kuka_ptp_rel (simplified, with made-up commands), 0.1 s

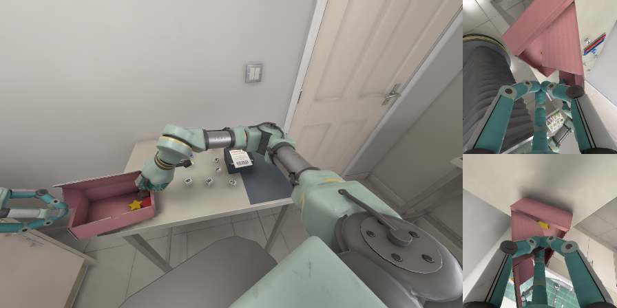R joints 75 27 -73 116 -143 87 85, 510 21 989, 36 47 -80, -88 45 -14, 0, tips 0 -6 146, 5 3 145, -11 5 148. L joints 82 61 -70 106 -95 87 4, 485 219 1045, 11 -59 -80, 96 -16 24, 1, tips 0 10 145, 8 -3 145, -7 -3 145. Torso joints 369. Base. Camera 97 -43 1411, 63 -40 -66, -53 -85 0

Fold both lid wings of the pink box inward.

R: PTP_REL {A1 0.03, A2 -0.34, A3 -0.09, A4 -0.27, A5 0.14, A6 -0.01, A7 -0.22}
R: GRIP(9.0)
L: PTP_REL {A1 -1.08, A2 0.82, A3 0.19, A4 -0.41, A5 0.99, A6 -0.82, A7 -1.12}
L: GRIP(2.3)
L: SET_thumb({thumb_x 0.0, thumb_y -1.0, thumb_z 0.1})
L: SET_index({index_x -1.6, index_y 1.0, index_z -0.7})
L: SET_middle({middle_x 1.4, middle_y 1.0, middle_z -0.6})
